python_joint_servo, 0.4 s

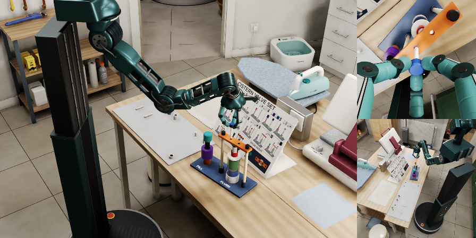R joints 8 38 86 41 -107 122, 578 -1 310, 1 0 -100, -37 -93 0, 16, tips 0 -17 152, 14 8 152, -14 8 152. Torso joints 836. Base. Camera 620 -1556 1431, -14 80 -58, 99 16 -1
arm.servo_j([0.140, 0.665, 1.499, 0.710, -1.870, 2.133])
arm.gripper.move(0.016)
arm.move_thumb(0.000, -0.017, 0.152)
arm.move_index(0.014, 0.008, 0.152)
arm.move_middle(-0.014, 0.008, 0.152)
torso.move(0.836)
base.move(0.000, 0.000, 0.000)

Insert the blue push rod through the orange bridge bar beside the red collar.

arm.servo_j([0.139, 0.651, 1.483, 0.704, -1.848, 2.114])
arm.gripper.move(0.002)
arm.move_thumb(0.000, -0.008, 0.147)
arm.move_index(0.002, -0.001, 0.145)
arm.move_middle(-0.002, 0.000, 0.145)
